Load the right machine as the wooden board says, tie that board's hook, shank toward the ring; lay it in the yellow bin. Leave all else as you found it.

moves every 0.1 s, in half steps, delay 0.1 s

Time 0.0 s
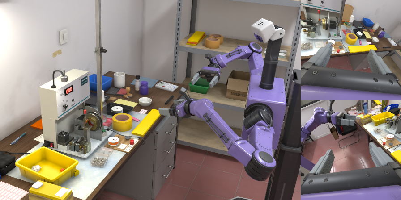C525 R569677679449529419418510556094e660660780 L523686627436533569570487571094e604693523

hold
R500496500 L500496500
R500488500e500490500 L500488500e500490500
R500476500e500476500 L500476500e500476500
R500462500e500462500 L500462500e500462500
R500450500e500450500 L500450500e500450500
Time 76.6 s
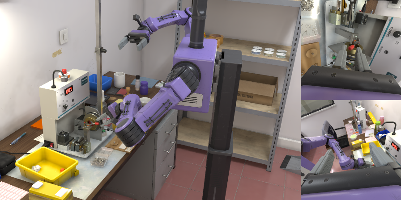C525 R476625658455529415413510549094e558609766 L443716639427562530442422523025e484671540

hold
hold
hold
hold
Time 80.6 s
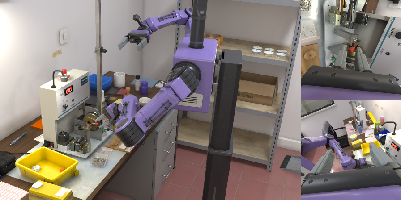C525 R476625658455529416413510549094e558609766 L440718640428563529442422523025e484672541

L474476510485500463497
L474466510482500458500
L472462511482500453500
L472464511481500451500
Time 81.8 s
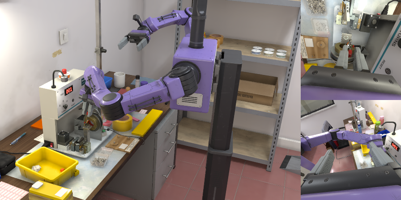C525 R476625658455530416414510549094e558609766 L426709646483598506409482537019e466656565

L493472503497500488500
L502462499500500500500
L507460497
L505470497502500504500
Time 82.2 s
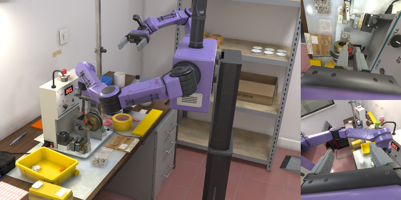C525 R476625658455529415414510549094e558609766 L423706647494600503408493538019e464653570

L504484498
hold
hold
hold
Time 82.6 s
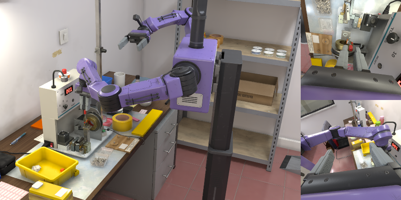C525 R476625658455529415413510549094e558609766 L424702647492600503408491538019e464651569

hold
hold
hold
L500498500
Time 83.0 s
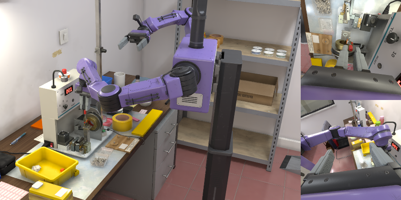C525 R476625658455529415413510549094e558609766 L424702647492600503408491538019e464651569

hold
hold
L522502490
L539510479500500500503
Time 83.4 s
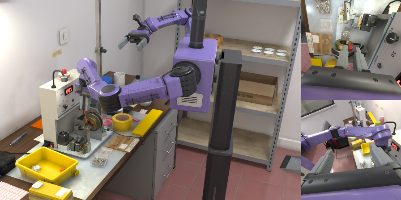C525 R476625658455529415413510549094e558609766 L424702647492600503408491538019e464651569

L549534477498500496500
L544558481496500491500
L533584491494500487500
L523604498492500484500
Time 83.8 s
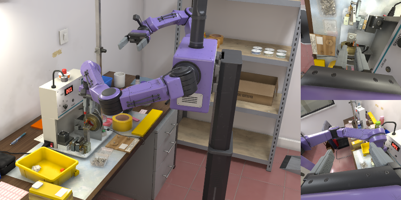C525 R476625658455529415413510549094e558609766 L430704644493600503408492537022e465653565

L516624501
L481482507501500502500
hold
hold
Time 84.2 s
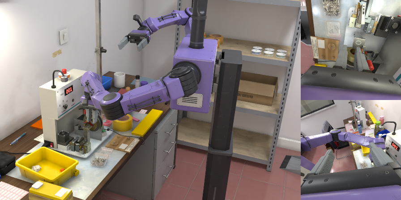C525 R475626659455530416414510549094e558609766 L432718644499600500407499538022e466658567

hold
hold
L506516499497500495500
L513536496497500488500
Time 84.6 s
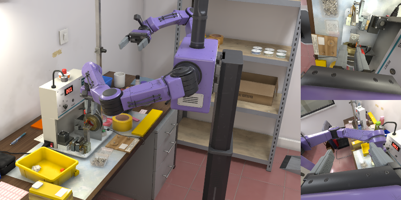C525 R476625658455529416413510549094e558609766 L431706644494600503408493538022e465653565

L519554493497500488500
L515564495
L508572498498500496500
L504572503
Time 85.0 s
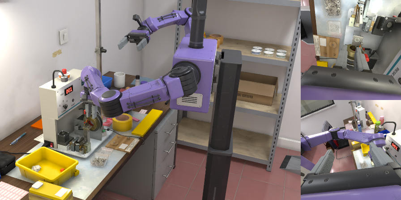C525 R476625658455529415413510549094e558609766 L433712643499600501407498538022e466656565

L501560502
L500542500
L499522494
L497510490
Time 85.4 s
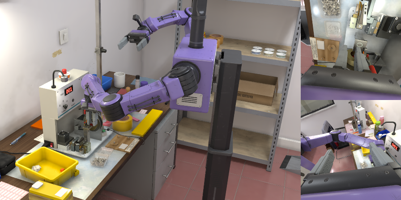C525 R475626658455529415414510549094e558609766 L433722644500600500407499538022e467660567

L495504485
L494502483
L493500481
L493500481
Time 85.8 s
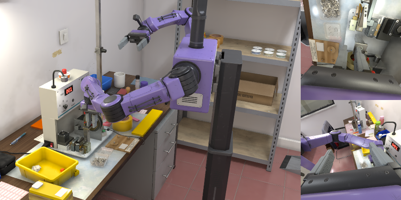C525 R476625658455529415413510549094e558609766 L432723642499600500407499538022e467660565

L493494486
L491492486
L481490484
L470492479
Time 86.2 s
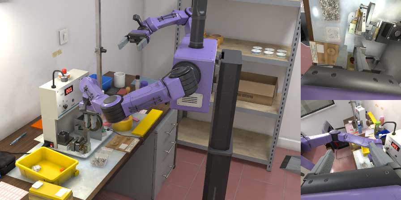C525 R476625658455529415413510549094e558609766 L431723639499600501407499538022e467660564

L458496478
L455498480
L464498486
hold
